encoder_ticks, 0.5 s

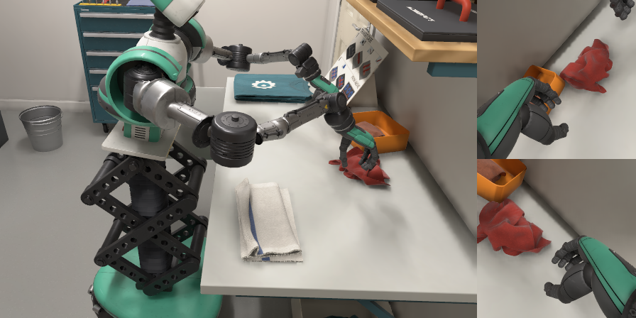R joints 91 43 -85 93 60 -61 44, 617 -128 905, -1 0 -100, 98 21 -1, 36, tips 15 21 124, 21 72 125, 4 73 126, -13 73 122, -27 75 109. L joints 65 45 -52 109 48 -79 39, 561 141 927, 0 0 -100, -98 22 0, 37, tips 15 -21 124, 21 -72 125, 4 -73 126, -13 -73 122, -28 -75 109. Torso joints 220. Base. Camera 340 -1173 1520, -5 86 -51, 100 7 2
3082,2535,1076,3107,2729,1351,2553,36,15,21,124,21,72,125,4,73,126,-13,73,122,-27,75,109,2786,2562,1456,3287,2591,1148,2487,37,15,-21,124,21,-72,125,4,-73,126,-13,-73,122,-28,-75,109,220,0,0,2048

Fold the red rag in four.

3056,2340,1073,2851,2672,1383,2584,34,15,22,124,21,71,125,4,71,125,-13,72,122,-27,75,109,2786,2563,1456,3288,2591,1148,2488,36,14,-21,124,22,-73,125,3,-73,126,-13,-72,122,-28,-75,109,220,0,0,2048
